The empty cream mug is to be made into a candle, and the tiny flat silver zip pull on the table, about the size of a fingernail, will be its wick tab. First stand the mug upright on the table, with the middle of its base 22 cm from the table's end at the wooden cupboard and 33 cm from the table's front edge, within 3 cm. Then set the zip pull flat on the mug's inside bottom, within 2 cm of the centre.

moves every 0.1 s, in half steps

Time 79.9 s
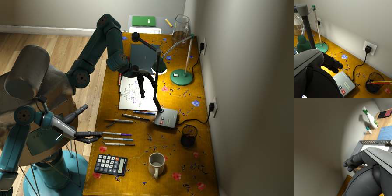C547 R462706406581517556548534419096t515488623i521606624m504606625e384735351 L516745482542577452449477417096t515512623i521394624m504394625e466706553

hold
R500498500 L500498500
R500492500e496490500 L500492500e500492500
R498484502e490480500 L498486502e500484502
R498478502e486472501 L498478502e500476502
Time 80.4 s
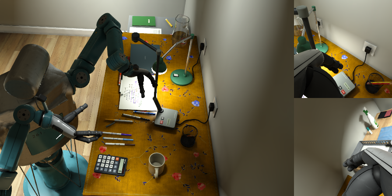C547 R462704406581517556548534419096t515488623i521606624m504606625e383733351 L516744482542577453449477417096t515512623i521394624m504394625e466705553

R498472502e486468503 L498472502e500470502
R500466500e484462505 L500466500e502464502
R498460500e484456507 L500460500e502458502
R498454500e484452507 L500454500e502456502
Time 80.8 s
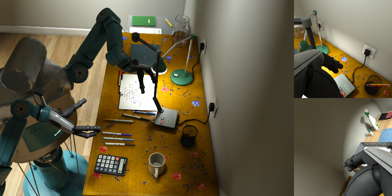C547 R462697406581517556548534419096t515488623i521606624m504606625e380725352 L516737482542577453449477417096t515512623i521394624m504394625e466697554

R500448500e486448509 L500448500e500454502
R500450500e486450509 L500450500e500454502
R500454500e486454507 L500454500e500454502
R500460500e486458507 L500458500e500458502
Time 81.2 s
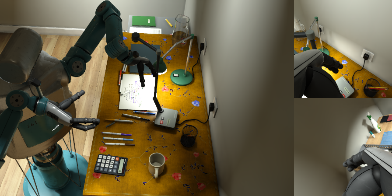C547 R462687406581517556548534419096t515488623i521606624m504606625e377715354 L516726482542577453449477417096t515512623i521394624m504394625e466687554

R500462500e488462507 L500462500e500460502
R500460500e490462506 L500462500e500460502
R500460500e490460506 L500462500498500498500e500460502
R500464500e488462505 L500462500e502460502
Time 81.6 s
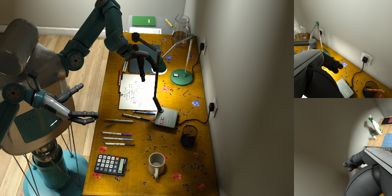C547 R462678406581517556549534419096t515488623i521606624m504606625e375706355 L516718482543577452449477417096t515512623i521394624m504394625e466679554

R500460500e488458507 L500460500e502456502
R500456500e488454507 L500456500e502452500
R500454500e488452507 L500454500e500450498
R500454498e490454506 L500452500e500450498
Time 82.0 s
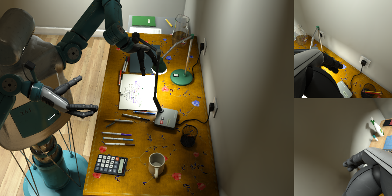C547 R462669407581517556549534419096t515488623i521606624m504606625e373697357 L516709482543577452449477417096t515512623i521394624m504394625e466669554

R500456498e490456506 L500454500e500452500
R500454500e490454506 L500456500e500452500
R500454500e492452506 L500454500e500450498
R500452500e492452506 L500452500e500450498
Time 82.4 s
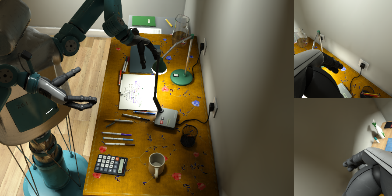C547 R462660406581517556548534419096t515488623i521606624m504606625e371687358 L516699482543577452449477417096t515512623i521394624m504394625e466659554

R502456500e492452504 L500454498e500450498
R502456500e492452504 L500454498e500452498
R500456500e492456504 L500456500e500454498
R500454500e494456504 L500456500e500454500
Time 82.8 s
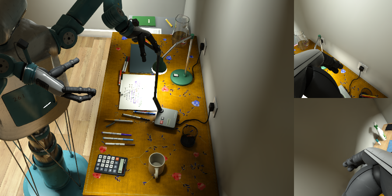C547 R462650406581517556548534419096t515488623i521606624m504606625e370677359 L516690482543577452449477417096t515512623i521394624m504394625e466648554

R500456500e494456504 L500458500e500454498
R500456498e494456504 L502456500e500454498
R500456498e494454502 L502454500e500452498
R500454500e494452504 L500454500e500452498
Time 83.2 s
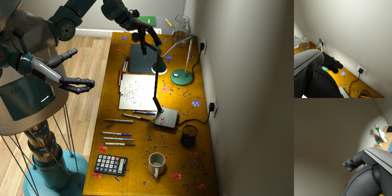C547 R462641406581517556548534419096t515488623i521606624m504606625e369668360 L516680482543577452449477417096t515512623i521394624m504394625e466639554

R500456500e496454502 L500454500e500452498
R500456500e496456502 L500456500502500502500e500454498
R502460500e496458502 L500460500e500458498
R502462498e496460502 L500462500500500500500e500460500
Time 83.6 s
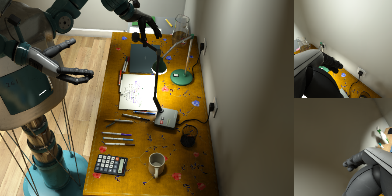C547 R462632406581517556548534419096t515488623i521606624m504606625e368658360 L516671482542577453449477417096t515512623i521394624m504394625e466629553

R500458498e496458502 L500458500e500458502
R500456500e496456502 L500458500e500456500
R500458500e496456502 L500458500e500456500
R500458500e496456502 L500458498e500456500
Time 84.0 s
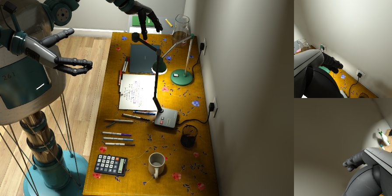C547 R462624406581517556548534419096t515488623i521606624m504606625e367649361 L516664482543577452449477417096t515512623i521394624m504394625e466620553

R500458498e498458502 L500458498e502458500
R500458500e498456502 L500456500e502458500
R500458500e498456500 L502458502e502458500
R500462500e496458500 L502464500e502458500
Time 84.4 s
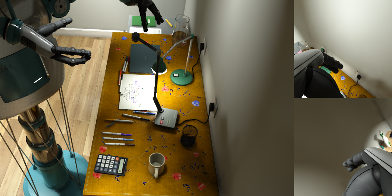C547 R462614406581517556548534419096t515488623i521606624m504606625e366640361 L516654482543577452449477417096t515512623i521394624m504394625e466611553

R500470500e496464498 L500470500e504462500
R502478500e498474498 L500476500e502472500
R500484500e498482500 L500484500e502484500
R500490500 L500492500
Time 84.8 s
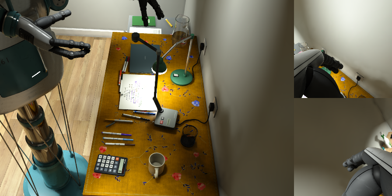C547 R462609406581517556548534419096t515488623i521606624m504606625e366634361 L516649482543577452449477417096t515512623i521394624m504394625e467605553

R500494500
hold
hold
hold
L500500498500502500500
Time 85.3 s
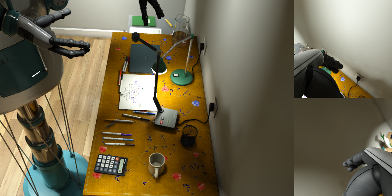C547 R462609406581517556548534419096t515488623i521606624m504606625e366634361 L517648482543577452449477417096t515512623i521394624m504394625e467605553

L504504494498504502500
L507510488496508502500
L511514481496514504500e518528505
L515520473494520504500e524542507
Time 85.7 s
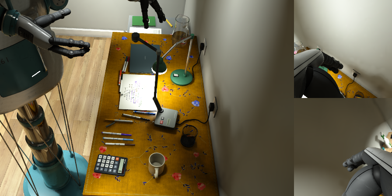C547 R462609406581517556548534419096t515488623i521606624m504606625e366634361 L518650479537577447443474422096t515512623i521394624m504394625e469608554

L518524467490524502500e526552507
L522528463488526503500e528562507
L524532461486528503500e530574506
L526538457486532501500e528586509
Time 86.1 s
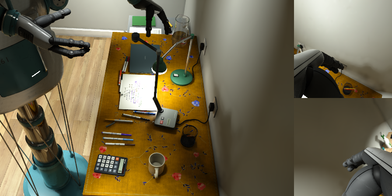C547 R462609406581517556548534419096t515488623i521606624m504606625e366634361 L522657470524572435430466437096t515512623i521394624m504394625e475620555

L526542457484532499500e526596503
L528546459482532497500e520604501
L528548459482532493500e514614497
L526554461481530489500e506622494
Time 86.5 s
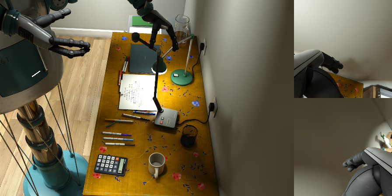C547 R462609406581517556548534419096t515488623i521606624m504606625e366634361 L527666461509563423416463460096t515512623i521394624m504394625e479641555

L526560467483526487500e497626488
L527568471483524487500e485626487
L523572475485520485500e475626481
L519578481487516483500e465622476
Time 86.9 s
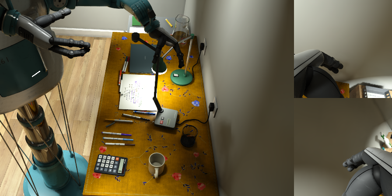C547 R462609406581517556548534419096t515488623i521606624m504606625e366634361 L532680455501554416408468479096t515512623i521394624m504394625e477667552

L513584485491512480500e455618474
L509590490493510480500e446610471
L504592492495506480500e438602467
L496594494499504482500e432592465
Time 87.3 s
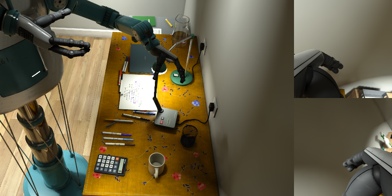C547 R462609406581517556548534419096t515488623i521606624m504606625e366634361 L534699452502550413403481486096t515512623i521394624m504394625e466690546

L490594495501502484500e430582463
L484592497503500486500e430572461
L480586497505500486500e430562463
L476580497507500488500e434550465
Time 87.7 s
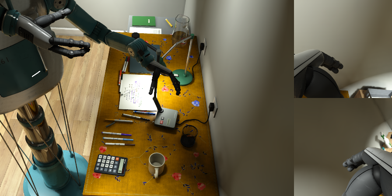C547 R462609406581517556548534419096t515488623i521606624m504606625e366634361 L530718452507552415401492487096t515512623i521394624m504394625e451705539

L476572497507500490500e440540467
L476564497508500492500e446532471
L476554497508500494500e453526474
L480542497506500494500e461520480
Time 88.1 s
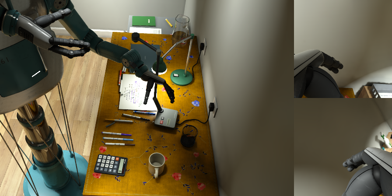C547 R462609406581517556548534419096t515488623i521606624m504606625e366634361 L526729451510555417401498487096t515512623i521394624m504394625e440712533

L484530497506500496500
L490520499
hold
hold
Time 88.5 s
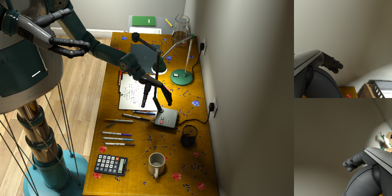C547 R462609406581517556548534419096t515488623i521606624m504606625e366634361 L524734451511557419401500487096t515512623i521394624m504394625e436714531

hold
L500500500
R500506500 L500504500e494508492
R500514500e500512500 L500514500e491518488
R500524498e500522498 L500524498e492528490
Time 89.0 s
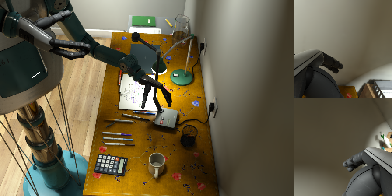C547 R462611406581517556548534419096t515488623i521606624m504606625e366635361 L523736451511557419401500487096t515512623i521394624m504394625e435715530

R500532498e500530498 L500532500e496536492
R500540500e500538498 L500540500e494544494
R500548500e500544498 L500548500e494548494
R502554500e500550496 L500554500e494548492
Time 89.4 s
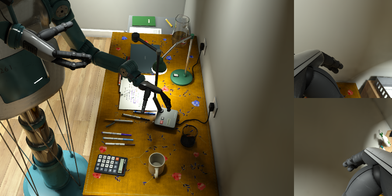C547 R462620406581517556548534419096t515488623i521606624m504606625e366643360 L523745451511557419401500487096t515512623i521394624m504394625e434724528

R502552500e502548498 L500552500e494546494
R500546500e502544498 L500546500e496544496
R500542500e502542498 L500542500e498544496
R500542500e502542498 L500542500e498544496
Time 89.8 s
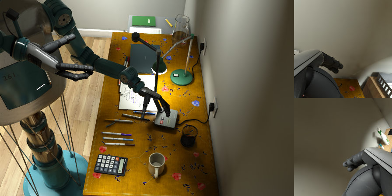C547 R462630406581517556548534419096t515488623i521606624m504606625e366653360 L523755451511557419401500487096t515512623i521394624m504394625e434733527

R500542500e502542498 L500542500e498544496
R500544500e502542498 L500542500e498544496
R500542500e504542498 L500542500e498544498
R500544500e504542498 L500544500e498544498
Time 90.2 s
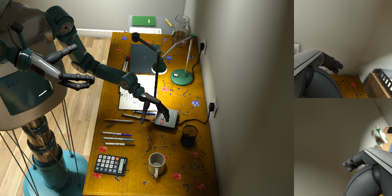C547 R462639406581517556548534419096t515488623i521606624m504606625e366661359 L523764451511557419401500487096t515512623i521394624m504394625e433743527

R500542500e504542498 L500542500e498544498
R500544500e504544496 L500544500e498544496
R500542500e504542496 L500542500e498544496
R502544500e504542496 L500544500e498544496
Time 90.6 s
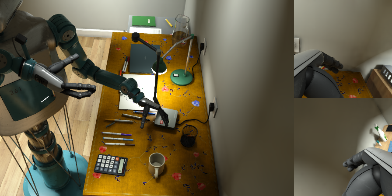C547 R462648406581517556548534419096t515488623i521606624m504606625e367671359 L523773451511557419401500487096t515512623i521394624m504394625e433752526

R502542500e504542496 L500542500e500544498
R500542500e504542496 L500542500e500544498
R500542500e506544496 L500544500e500544498
R500544500e506544496 L500544500e498544496
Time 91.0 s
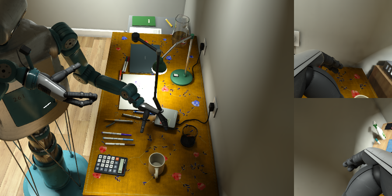C547 R462657405581517556548534419096t515488623i521606624m504606625e368679358 L523782451511557419401500487096t515512623i521394624m504394625e432761526

R500542500e506542496 L500542500e498544496
R500542500e506542494 L500542500e498544496
R500544500e506542494 L500542500e500544498
R500544500e506542494 L500544500e500544498
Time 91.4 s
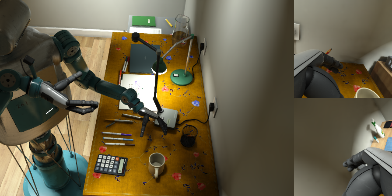C547 R462666406581517556548534419096t515488623i521606624m504606625e369688356 L523791451511557419401500487096t515512623i521394624m504394625e432770525

R500544500e506542494 L500544500e498544496
R500542500e508542494 L500542500e498544496
R498536500e508540494 L500536500e498544496
R498530502e510534496 L500530500e500544496
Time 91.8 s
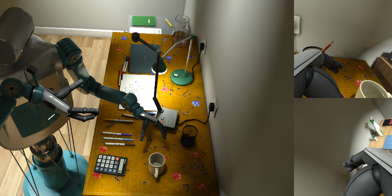C547 R462674405581517556548534419096t515488623i521606624m504606625e370697355 L523800451511557419401500487096t515512623i521394624m504394625e432780524

R498520502e508522498 L500520500e500532496
R500510502 L500510500e498516496
Le498502496
L500502500
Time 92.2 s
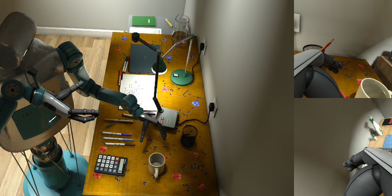C547 R462676406581517556548533419096t515488623i521606624m504606625e372700355 L523801451511557419401500487096t515512623i521394624m504394625e431784523

hold
R500502498
hold
L500502498t500498501i500502501m500502500
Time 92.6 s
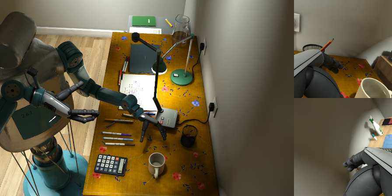C547 R462676406581517556548534419096t515488623i521606624m504606625e371700355 L523801451511557419401500487096t515512623i521394624m504394625e431784523

L501508490t500494501i500504501e506502498
L505516480t500499501i500502501e512502495
L510526463m500501500e517502485
L512536451e520504467
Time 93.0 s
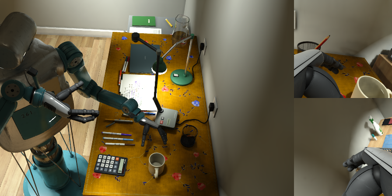C547 R462676406581517556548534419096t515488623i521606624m504606625e371700355 L525805445511557419401500487096t515510624i521397625m504396625e434784522

L513542443e524504465
L511542443e524504463
L509536449e518504463
L508530458e516502467
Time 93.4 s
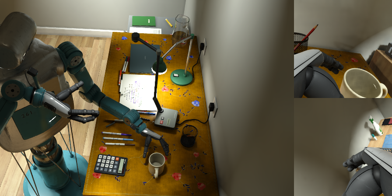C547 R462676406581517556548534419096t515488623i521606624m504606625e371700355 L527813434510557419401500487096t515510624i521397625m504396625e438785514

L506526462e517500475
L506526466e515500475
L505522472e509500474
L503516478e503500478
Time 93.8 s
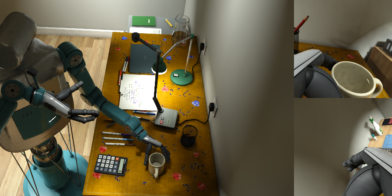C547 R462676406581517556548534419096t515488623i521606624m504606625e371700355 L528818428511557419401500487096t515510624i521397625m504396625e441785508

L501508488e501500486
L500504494e500502494
Le498500500
hold
hold
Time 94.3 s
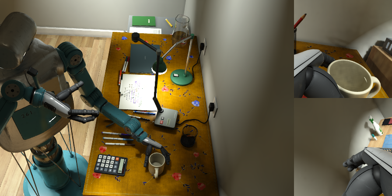C547 R462676406581517556548534419096t515488623i521606624m504606625e371700355 L528819426511557419401500487096t515510624i521397625m504396625e442785507

L500500502t500493501i500506500m500505500
hold
Lt500494500i500505500m500505500
Lt500496500i500505500m500505500
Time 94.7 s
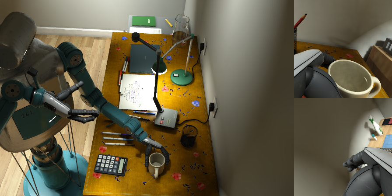C547 R462676406581517556548534419096t515488623i521606624m504606625e371700355 L528819427511557419401500487086t515503624i521403625m504401625e442785507

Lt500496500i500505500m500505500
Lt500495500i500505500m500505500
Lt500495500i500505500m500505500
Lt500496500i500505500m500505500
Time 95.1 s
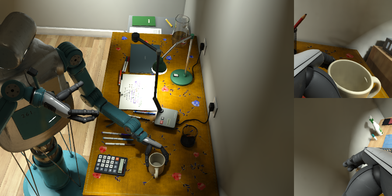C547 R462676406581517556548534419096t515488623i521606624m504606625e371700355 L528819427511557419401500487075t515499624i521410625m504408625e442785507

Lt500501500i500505500m500505500
Lt500495500i500503500m500502500
Lt500481500i500511500m500505500
Lt501467497i500518499m500508499
Lt502464496i499522499m500511499
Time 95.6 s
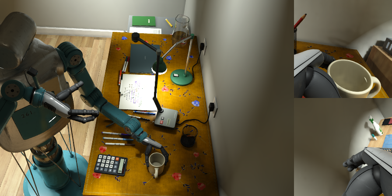C547 R462676406581517556548534419096t515488623i521606624m504606625e371700355 L528819427511557419401500487071t515496624i521411625m504409625e442785507

Lt502464495i499524498m500513499
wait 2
L500488500
L500476502e502500510
L497464510e501498520
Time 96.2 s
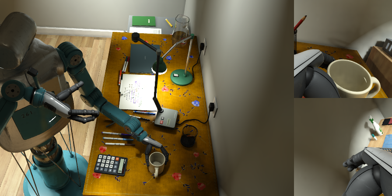C547 R462676406581517556548534419096t515488623i521606624m504606625e371700355 L528818427511558419401500487070t515495624i521411625m504409625e442785507

L493460522e493498528
L486470545e484498547
L479488563e479494563
L475500569e475490569
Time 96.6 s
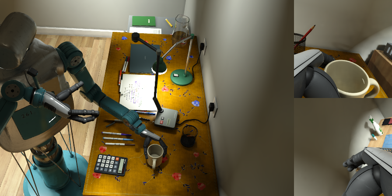C547 R462676406581517556548534419096t515488623i521606624m504606625e371700355 L525812435511558419401500487068t514494624i521412625m504410625e439785516

L479502563e479488563
L486514543e486492543
L493526524e493496520
L499528510e498498506
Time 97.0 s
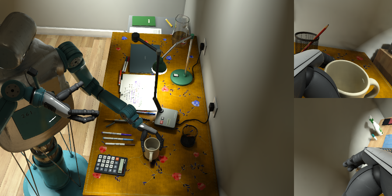C547 R462676406581517556548534419096t515488623i521606624m504606625e371700355 L522814445511557419401500487068t514494624i521412625m504410625e436783525

L498526504
L500518500
L500512498t504466495m500513498
L500506500
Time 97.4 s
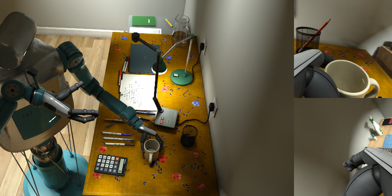C547 R462676406581517556548534419096t515488623i521606624m504606625e371700355 L522819445511557419401500487068t515494624i521412625m504410625e436783525

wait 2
L498504500t502474498i500518499m500510499
Lt500491500i500506500m500503500
Lt500501500i500499500m500499500
Lm500499500
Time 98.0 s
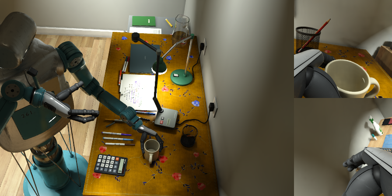C547 R462676406581517556548534419096t515488623i521606624m504606625e371700355 L522819445511557419401500487071t516496624i521411625m504409625e436783525

Lt500502500i499499500m500499500
Lt499502500i499499500m500498500
Lt499506500i500495500m500495500
Lt499510500i500490500m500489500
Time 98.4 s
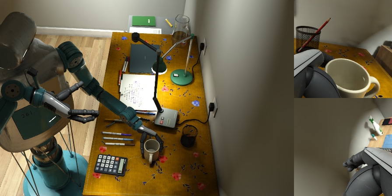C547 R462676406581517556548534419096t515488623i521606624m504606625e371700355 L522819445511557419401500487081t515501624i521406625m504404625e436783525

Lt500513499i500485499m500488500
Li500490499
Lt500505499
hold
hold
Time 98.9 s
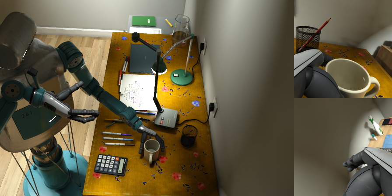C547 R462676406581517556548534419096t515488623i521606624m504606625e371700355 L522819445511557419401500487096t515512623i521393624m504394625e436783525

hold
Li500501501
hold
L500498500i500502501
L498486506
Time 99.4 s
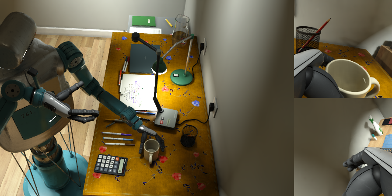C547 R462676406581517556548534419096t515488623i521606624m504606625e371700355 L522819445510557419401500487096t515512623i521395624m504394625e436783525

L497472516
L496452530
L496436542502498498500i500499500
L497436554510496498500e490482547
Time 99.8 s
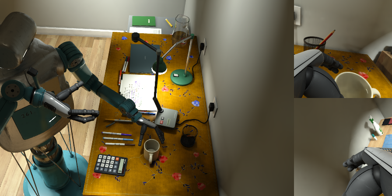C547 R462676406581517556548534419096t515488623i521606624m504606625e371700355 L521808452512558420401501486096t515512623i521395624m504394625e434781531

L497448564522494495500
L501472566530492493500
L503494564534490492500
L505508560538488492500
